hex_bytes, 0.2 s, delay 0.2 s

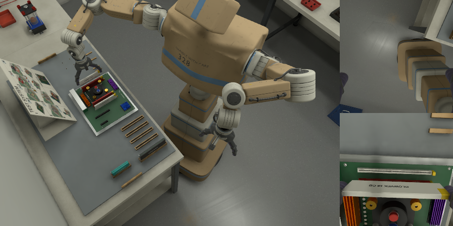R -457 1286 912, 2 100 -1, 80 -1 60, 126, tips 0 -73 146, 0 71 146. L 184 1028 407, 0 100 0, -84 0 54, 126, tips 0 75 146, 0 -74 147. Base. Camera 1388, 0 88 47, 100 0 0

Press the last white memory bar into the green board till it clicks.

7FC7FF80D8107F67FD1C5800800800800800800800800800800800800000800800800800800800800800800
